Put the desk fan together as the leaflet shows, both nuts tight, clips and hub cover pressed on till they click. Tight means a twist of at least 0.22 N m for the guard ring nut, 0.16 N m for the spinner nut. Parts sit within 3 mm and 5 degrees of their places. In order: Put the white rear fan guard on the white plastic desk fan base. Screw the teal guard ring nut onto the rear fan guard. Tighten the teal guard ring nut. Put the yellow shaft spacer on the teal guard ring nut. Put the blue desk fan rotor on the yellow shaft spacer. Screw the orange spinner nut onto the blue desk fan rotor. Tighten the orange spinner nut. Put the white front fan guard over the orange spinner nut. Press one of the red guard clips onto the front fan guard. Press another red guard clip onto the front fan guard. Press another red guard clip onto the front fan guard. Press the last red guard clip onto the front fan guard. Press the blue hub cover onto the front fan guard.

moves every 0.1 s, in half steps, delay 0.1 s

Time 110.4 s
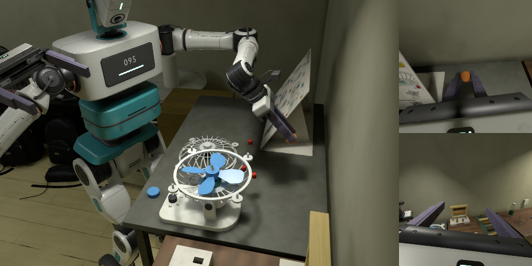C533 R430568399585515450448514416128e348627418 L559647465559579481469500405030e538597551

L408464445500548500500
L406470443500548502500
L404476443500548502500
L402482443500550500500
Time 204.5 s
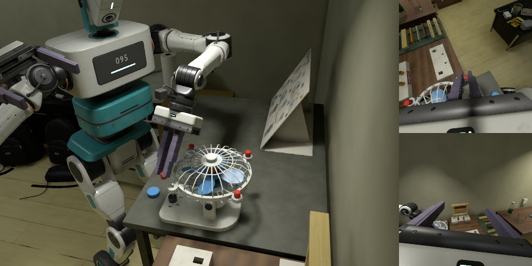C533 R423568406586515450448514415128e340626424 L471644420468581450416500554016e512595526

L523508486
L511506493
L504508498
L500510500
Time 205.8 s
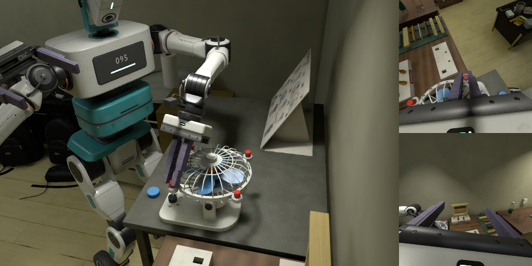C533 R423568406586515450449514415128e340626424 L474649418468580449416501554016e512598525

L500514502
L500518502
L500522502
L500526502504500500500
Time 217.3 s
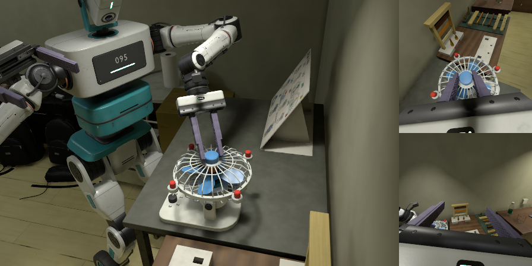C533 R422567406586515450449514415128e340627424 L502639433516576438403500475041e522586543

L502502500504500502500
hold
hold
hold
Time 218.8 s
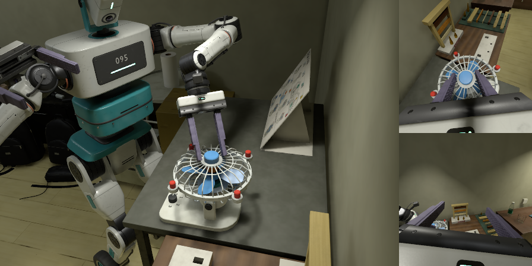C533 R423568406586515450449514415128e340626424 L502636433515579440403500475058e522584542

L493434531
L486434560
L480446580
L477462587
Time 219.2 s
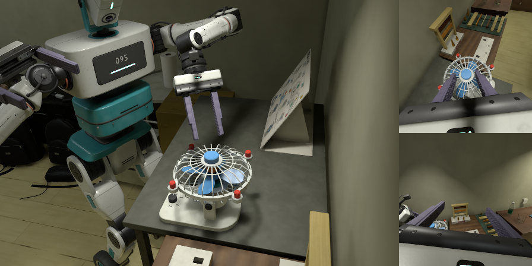C533 R423568406586515451449514415128e340627424 L499624444515578440403500475058e524578551

L480476576e512478557
L484484562
L490492543
L493496527
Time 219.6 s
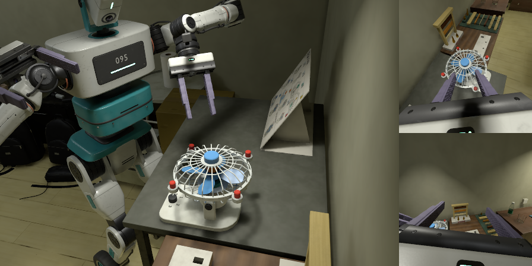C533 R423568406586515451449514415128e340627424 L496620458515578440403500475058e526575561

L497500512
hold
hold
hold
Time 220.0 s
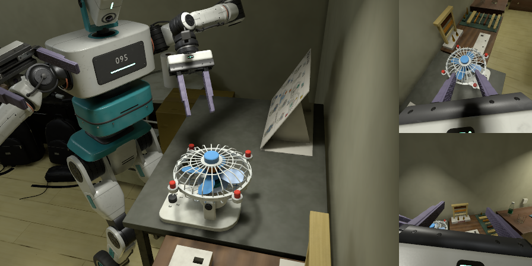C533 R423568406586515450449514415128e340626424 L496620459515579440403500475058e526574562

hold
hold
hold
hold
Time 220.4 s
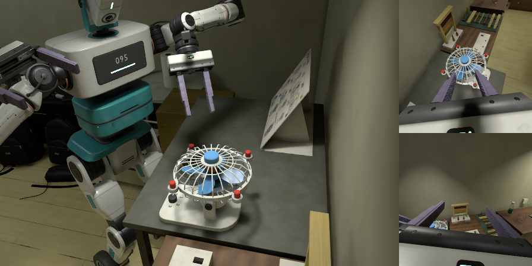C533 R423568406586515450449514415128e340626424 L496620459515579440403500475058e526574562

hold
hold
hold
hold
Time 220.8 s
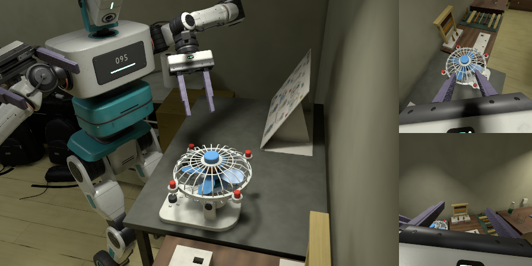C533 R423568406586515450449514415128e340626424 L496620459515579440403500475058e526574562

done
